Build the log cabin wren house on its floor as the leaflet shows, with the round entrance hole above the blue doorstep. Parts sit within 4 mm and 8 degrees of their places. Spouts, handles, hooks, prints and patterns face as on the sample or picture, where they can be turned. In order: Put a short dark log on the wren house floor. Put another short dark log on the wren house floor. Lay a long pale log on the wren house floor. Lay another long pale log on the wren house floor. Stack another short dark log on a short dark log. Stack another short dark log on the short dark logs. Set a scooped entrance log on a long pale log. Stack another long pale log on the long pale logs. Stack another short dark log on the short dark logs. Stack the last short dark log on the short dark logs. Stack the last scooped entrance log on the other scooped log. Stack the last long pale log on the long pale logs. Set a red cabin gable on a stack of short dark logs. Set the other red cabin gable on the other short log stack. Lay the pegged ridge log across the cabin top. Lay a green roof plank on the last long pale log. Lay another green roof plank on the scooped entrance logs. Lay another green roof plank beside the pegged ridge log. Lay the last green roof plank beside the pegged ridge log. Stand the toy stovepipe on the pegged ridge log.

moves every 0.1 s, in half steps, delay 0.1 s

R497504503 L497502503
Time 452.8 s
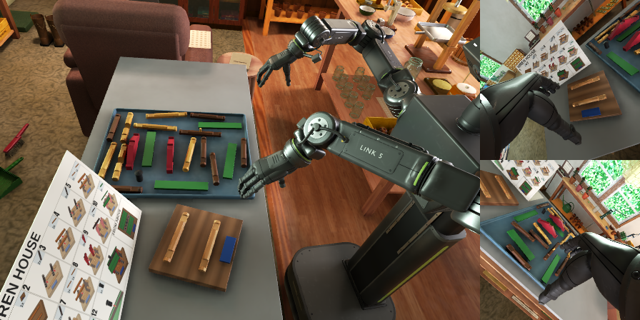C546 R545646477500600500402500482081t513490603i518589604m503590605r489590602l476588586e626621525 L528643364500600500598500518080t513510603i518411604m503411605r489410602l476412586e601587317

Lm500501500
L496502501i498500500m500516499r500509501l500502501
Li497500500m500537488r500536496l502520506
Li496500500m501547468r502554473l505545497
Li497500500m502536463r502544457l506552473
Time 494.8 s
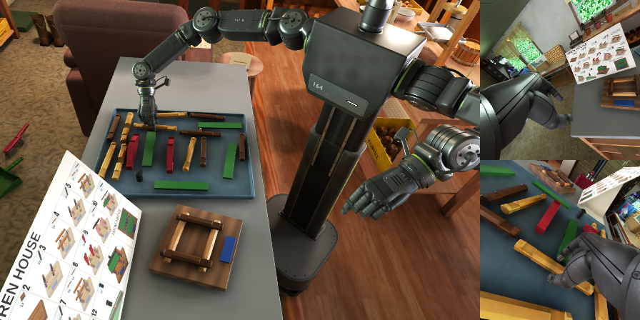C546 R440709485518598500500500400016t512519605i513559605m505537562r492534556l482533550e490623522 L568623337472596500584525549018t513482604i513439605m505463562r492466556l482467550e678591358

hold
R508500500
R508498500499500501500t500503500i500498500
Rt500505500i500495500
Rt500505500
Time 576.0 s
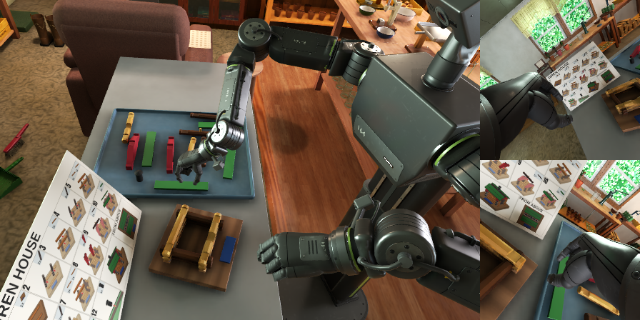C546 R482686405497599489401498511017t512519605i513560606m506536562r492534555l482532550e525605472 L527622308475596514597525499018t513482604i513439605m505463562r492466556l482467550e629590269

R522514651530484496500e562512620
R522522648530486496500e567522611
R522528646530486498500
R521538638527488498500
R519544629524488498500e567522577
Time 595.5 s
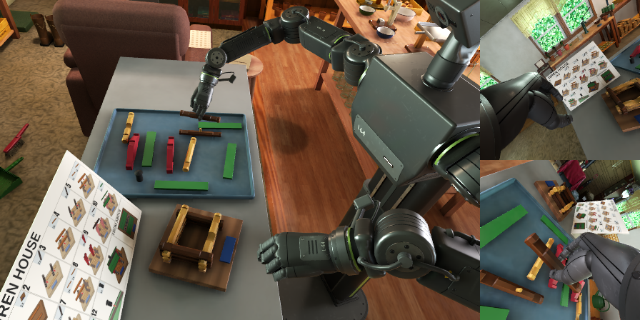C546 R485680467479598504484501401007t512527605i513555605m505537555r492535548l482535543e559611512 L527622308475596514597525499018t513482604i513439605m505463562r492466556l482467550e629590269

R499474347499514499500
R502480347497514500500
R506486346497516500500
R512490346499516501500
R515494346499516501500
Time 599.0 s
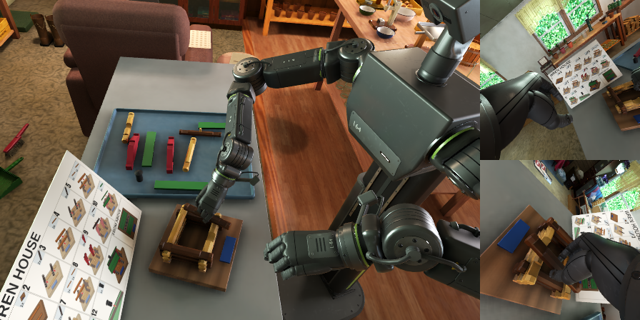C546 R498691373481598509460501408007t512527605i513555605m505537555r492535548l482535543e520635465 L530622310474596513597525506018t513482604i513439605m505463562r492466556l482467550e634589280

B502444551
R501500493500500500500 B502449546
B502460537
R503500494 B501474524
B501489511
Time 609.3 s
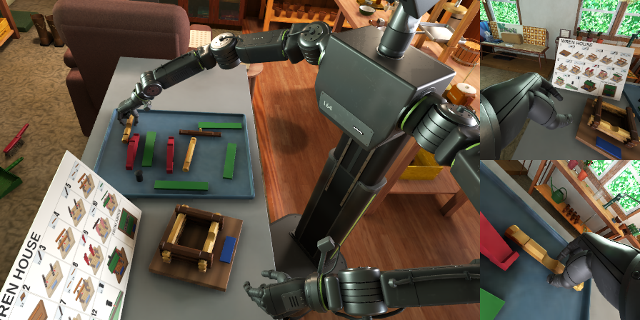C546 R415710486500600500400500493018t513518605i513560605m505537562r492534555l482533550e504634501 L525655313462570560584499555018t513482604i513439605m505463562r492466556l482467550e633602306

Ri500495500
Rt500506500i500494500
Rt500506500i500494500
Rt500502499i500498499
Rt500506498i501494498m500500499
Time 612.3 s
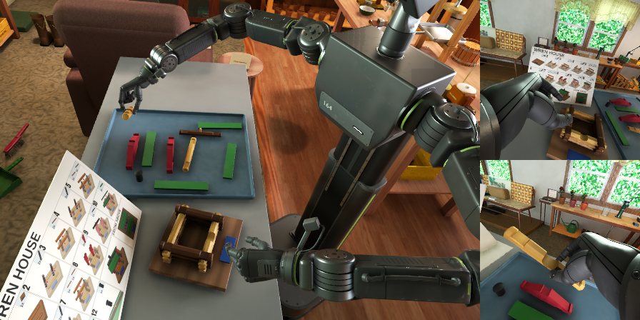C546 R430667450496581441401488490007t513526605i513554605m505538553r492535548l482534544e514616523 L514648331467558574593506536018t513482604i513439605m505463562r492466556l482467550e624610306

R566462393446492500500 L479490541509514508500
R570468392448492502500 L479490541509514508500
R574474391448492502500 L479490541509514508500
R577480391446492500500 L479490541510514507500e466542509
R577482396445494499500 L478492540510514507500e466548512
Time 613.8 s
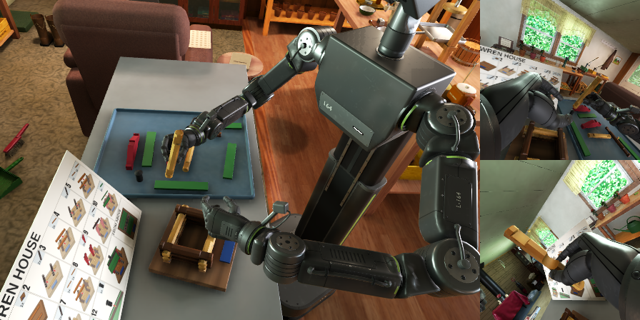C546 R474654389506496400402481495007t513526605i513554605m505538553r492535548l482534544e536670497 L502643353483539590598515512018t513482604i513439605m505463562r492466556l482467550e607627312

R594498407459494496500 L476492544510512504500
R584498420466496497500 L480494540507510504500
R570498434472496497500 L483494534506508503500
R555500453480498497500 L487496527504506501500
R538500467487498499500 L490496521503504503500
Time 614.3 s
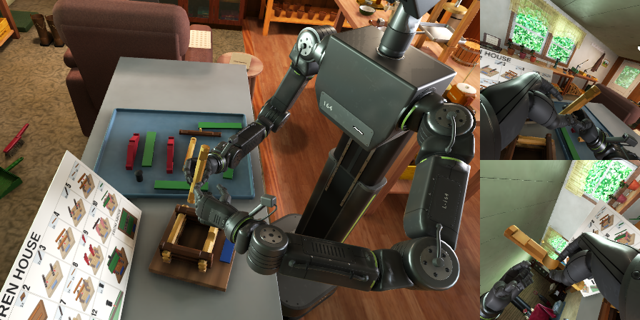C546 R492653371508470405402482497007t513526605i513554605m505538553r492535548l482534544e553680475 L498641360490533594598517505018t513482604i513439605m505463562r492466556l482467550e599633317

R523502483492498500500t502511497r500501499l500501499
hold
R506500500
hold
hold
hold
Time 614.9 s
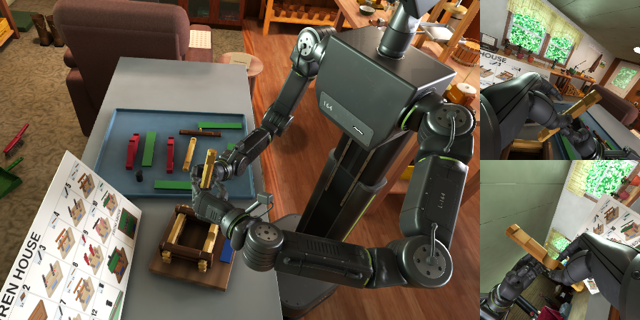C546 R495653369509467406402482497007t513526605i513554605m505538553r492536547l482535543e555680472 L497640361490533594598518504018t513482604i513439605m505463562r492466556l482467550e598633317

hold
hold
hold
L503502503
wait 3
L501502510
L500506517
L500508528499498499500
L499512535499496499500
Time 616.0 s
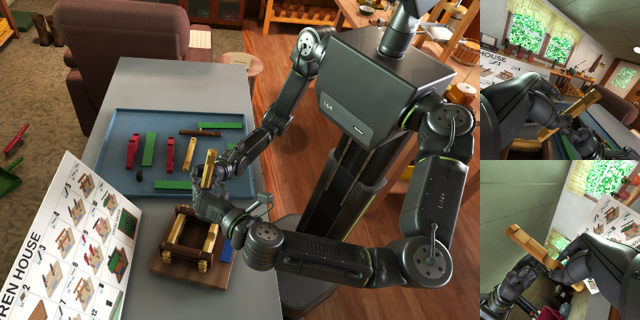C546 R495653369509467406402482497007t513526605i513554605m505538553r492536547l482535543e555680472 L497641362490533594598518504018t513482604i513439605m505463562r492466556l482467550e598634317

L499512538
L499512535499498499500
L500510531
L500508525
L499506518
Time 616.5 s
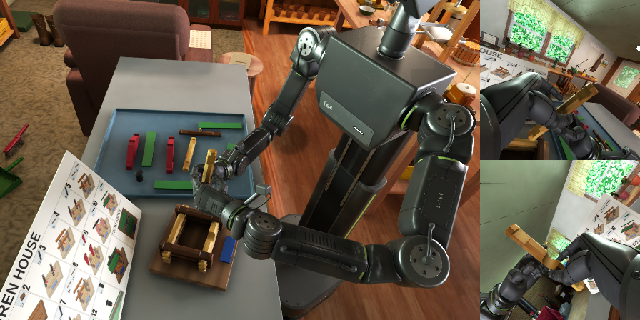C546 R495653369509467406402482497007t513526605i513554605m505538553r492536547l482535543e555680472 L496643368489533594598517505018t513482604i513439605m505463562r492466556l482467550e598634318

hold
L500502508
hold
Lt500497500i500502500
Lt500494500i500505500
hold
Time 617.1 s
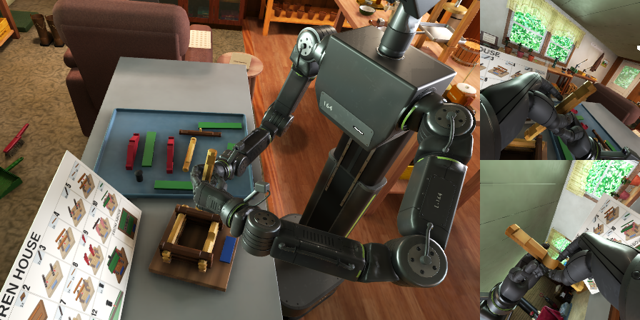C546 R495653369509467406402482497007t513526605i513554605m505538553r492536547l482535543e555680472 L496644369489533594598517505017t513482604i513440605m505463562r492466556l482467550e597635318

Lt500495500i500505500
Lt500496500i500505500
Lt500496500i500505500
Lt500499499i500502499
Lt501494498i501506498m500500499r500500499l500500499
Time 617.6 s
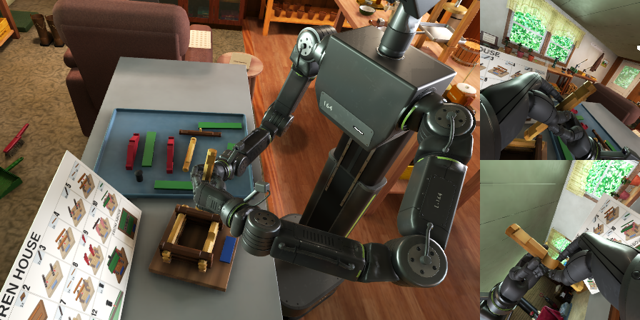C546 R495653369509467406402482497007t513526605i513554605m505538553r492536547l482535543e555680472 L496644369489533594598517505008t513475605i513446606m505463562r492466556l482467550e597635318

Lt501490497i502510497m500500497r500500497l500500498
Ll501500498
Lt501490497m500500497l501500498
Lm500500497r500500498l501500498
Lr500500498
Lm500500497r500500498l500500498
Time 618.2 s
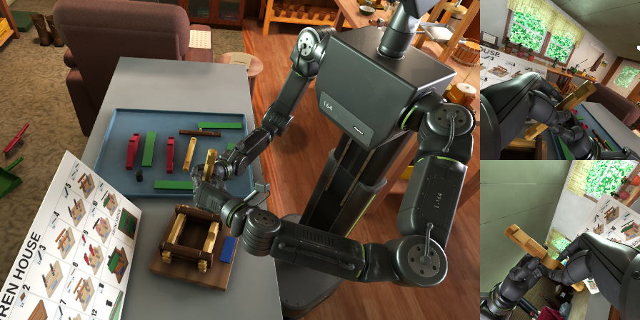C546 R495653369509467406402482497007t514526605i513554605m505538553r492536547l482535543e555680472 L496644369489533594598517505007t513474604i514446605m506463558r492466552l483467547e597635318

hold
Lm500500498r500500498l500500498
Lm500500498r500500498
Rt501508498i501492498
Rt500503499i500497499 Lm500499498r500499498l500499499
Rt500499500i500501500
Rt500499500i500501500
Rt500498500i500502500
Rt500498500i500502500 Lt501491498r499499499l500499499
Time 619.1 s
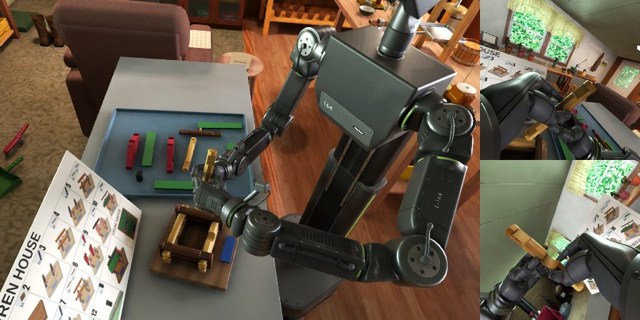C546 R495653369509467406402482497010t513524605i513556606m505538553r492536547l482535543e555680472 L496644369489533594598517505007t513474604i514446605m506462553r492465548l482466544e597635318

Rt500494500i500506500m500500501r500499501l500500501
Ri500505500m500499504r500499504l501498502
Ri500503500m500500505r500499503l500499504
Rm500500505r500499506l500499503
Rm500500505
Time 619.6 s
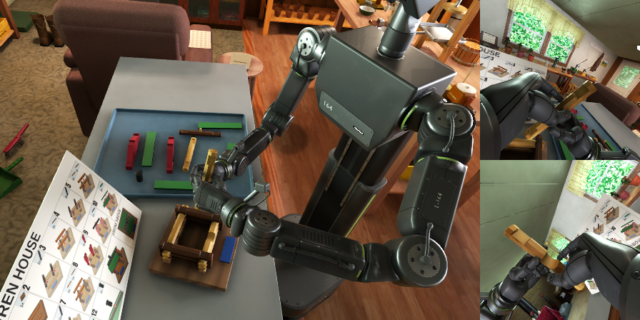C546 R495653369509467406402482497018t513519605i513561606m505537557r492535550l482533546e555680472 L496644369489533594598517505007t513474604i514446605m506462553r491465547l482465543e597635318

Rt500499500m500499504l500500503
Rr500500502
hold
Rm500500501
Rl501500501
hold
R500502506
R500506514 L503498500
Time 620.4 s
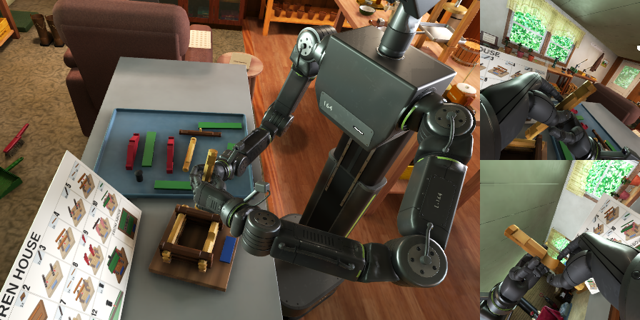C546 R495653369509467406402482497018t513518605i513561606m505536562r492534555l482533550e555680472 L496644369489533594598517505007t513474604i514446605m506462553r491465547l482465543e597635318

R499510527 L503496494
R496516550 L504494487
R493522569 L504492479
R492530588 L504498482497500500500
R491532595 L504508490492500500500
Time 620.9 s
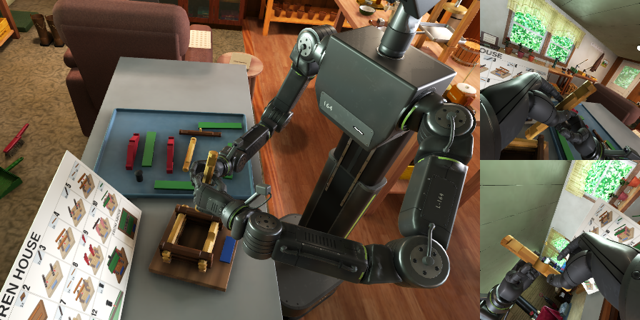C546 R494656377509467406402482497018t513518605i513561606m505536562r492534555l482533550e554680481 L497643366489534594598517505007t513474604i514446605m506462553r491465547l482465543e598634318

R492516576 L504520499484502499500
R492492554 L506532503477502497500
R492466537499498501500 L506542503469504497500e493476493
R487444533497496503500 L507550501462504496500
R485422538496496504500 L507554504456506496500
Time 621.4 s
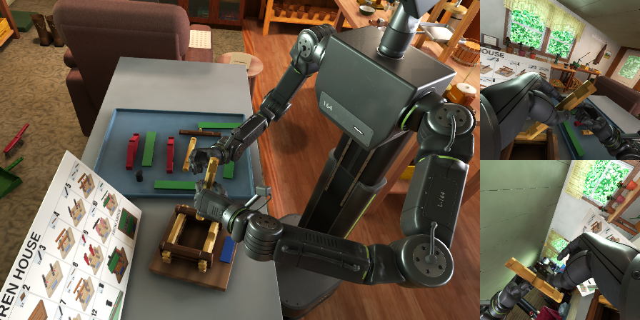C546 R492656388510467406402482496018t513518605i513561606m505536562r492534555l482533550e554678490 L497648366491545589599516502007t513474604i514446605m506462553r491465547l482465543e598632317

R479402547493494507500 L509556506452506495500
R475388557492494509500 L509554506450506496500
R472380562492492509500 L510554504449506498500
R469376568490490507500 L510554504449506498500
R468376572490490507500 L510554507449506498500
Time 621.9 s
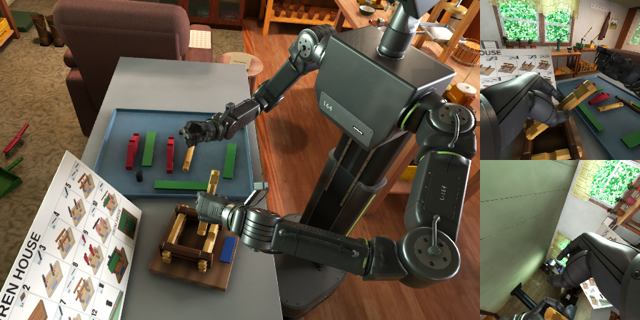C546 R488636397515464408403478493018t513518605i513561606m505536562r492534555l482533550e547674498 L499660365495570571599513494007t513474604i514446605m506462553r491465547l482465543e596625315

R465378575489490509500 L510554507449506498500
R465382578490492510500 L510554507449506498500t502490497r500499499e469456506
R465388578490492507500 L510554507450506499500e466456509
R465396575492492506500 L509554506450506499500e462456513
R471410567492494506500e458438540 L510556507449506500500
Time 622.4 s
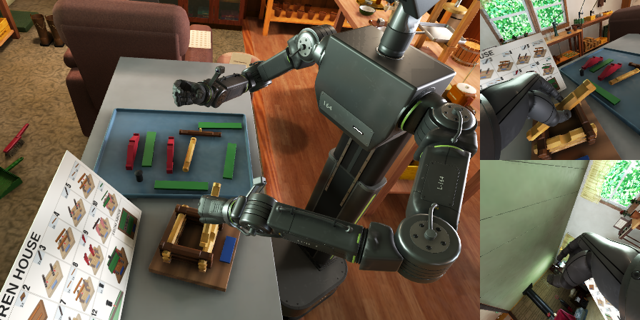C546 R481613411523460411405472488018t513518605i513561606m505536562r492534555l482533550e534662510 L500671365499589545599508486007t514474604i514446605m506462553r491464547l482465543e592616315

R476424558e466448531 L509558508449506500500
R482446544496498504500e476464519 L509560508452506500500
R487462533497498503500 L509558508455506500500
R493478521 L507552507459506502500
L506546506465504502500
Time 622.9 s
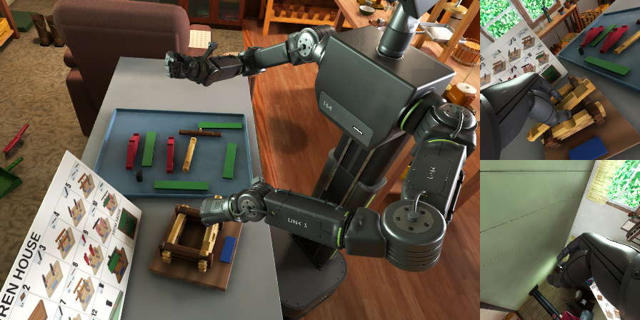C546 R477600419526458413406469487018t513518605i513561606m505536562r492534555l482533550e529651518 L502682365500599515598503480007t514474604i514446605m506462553r491464547l482465543e585612318

L503536506473504502500
L503528506482502502500
hold
hold
hold
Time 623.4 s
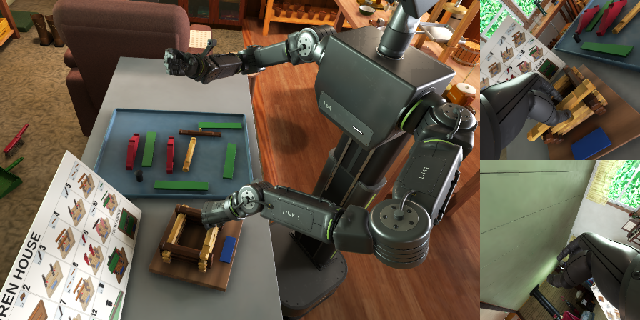C546 R476600420526458413406469486018t513518605i513561606m505536562r492534555l482533550e528650518 L502688365500600500598501478007t514474604i514446605m506462553r491464547l482465543e582615321

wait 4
R501502507
hold
hold
Lt501491498i501510497
hold
hold
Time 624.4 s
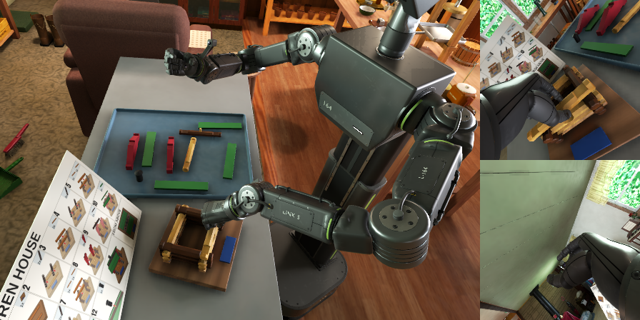C546 R476600420526458413406469487018t513518605i513561606m505536562r492534555l482533550e529650519 L502688365499600500598501478007t514474604i514446605m506462553r491464547l482465543e582615321

L501504504497500500500
L501508504496502501500
L500512503494502503500
L500514503492504503500
L500514503492502503500
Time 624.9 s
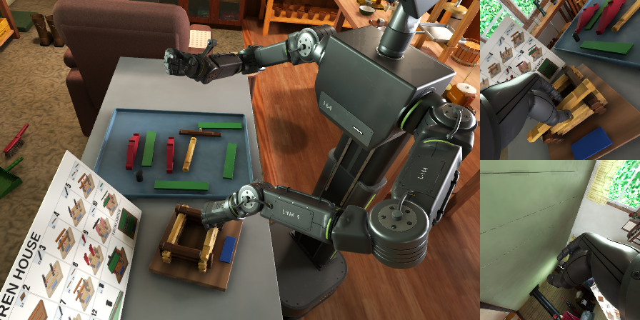C546 R476600420526458413406469486018t513518605i513561606m505536562r492534555l482533550e529650519 L502689365499600498597501478007t514474604i513446605m506462553r491464547l482465543e582616321

L501512504493502504500
L501512504
L501514504t500491497
L501514504
L501514504
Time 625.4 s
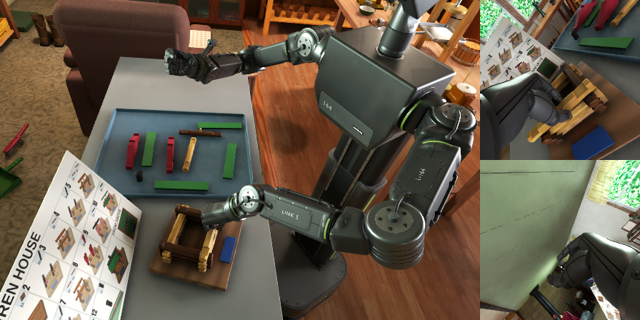C546 R476600420526458413406469486018t513518605i513561606m505536562r492534555l482533550e529650519 L502691365497600495597502476007t514474604i513446605m506462553r491464547l482465543e582617322

L501512504
L503512503
hold
Lt500493498i501507498
Lt500498499i500503499
